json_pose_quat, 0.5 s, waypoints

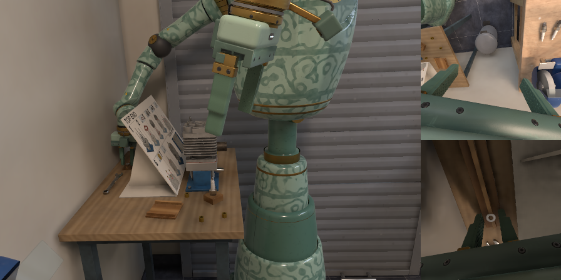R 395 -459 24, 7 -4 -100, -80 59 -8, 27. L 545 389 387, 13 -23 -96, 87 50 0, 110. Base. Camera 814 712 485, -55 -78 -31, -81 59 -4
{"right": {"position": [0.395, -0.459, 0.024], "rotation": [0.020, -0.451, 0.892, -0.034], "gripper": 0.027}, "left": {"position": [0.545, 0.389, 0.387], "rotation": [0.115, 0.497, 0.858, -0.069], "gripper": 0.110}, "base": [0.000, 0.000, 0.000]}

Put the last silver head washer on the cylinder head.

{"right": {"position": [0.395, -0.458, 0.024], "rotation": [0.020, -0.451, 0.892, -0.038], "gripper": 0.010}}
